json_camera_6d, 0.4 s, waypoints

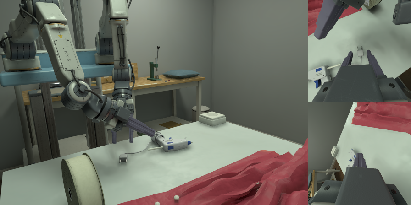R -12 92 694, 79 46 41, -28 86 -42, 0. L -105 124 755, 6 93 -37, -100 5 -3, 44. Camera 1242, -4 -97 -23
{"right": {"position": [-0.012, 0.092, 0.694], "rotation": [0.550, -0.219, -0.806, -0.276, 0.863, -0.423], "gripper": 0.000}, "left": {"position": [-0.105, 0.124, 0.755], "rotation": [0.009, -0.366, -0.930, -0.998, 0.055, -0.031], "gripper": 0.044}}

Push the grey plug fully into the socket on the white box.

{"right": {"position": [-0.012, 0.092, 0.694], "rotation": [0.550, -0.219, -0.806, -0.276, 0.863, -0.423], "gripper": 0.000}, "left": {"position": [-0.104, 0.143, 0.757], "rotation": [0.024, -0.367, -0.930, -0.997, 0.058, -0.049], "gripper": 0.039}}
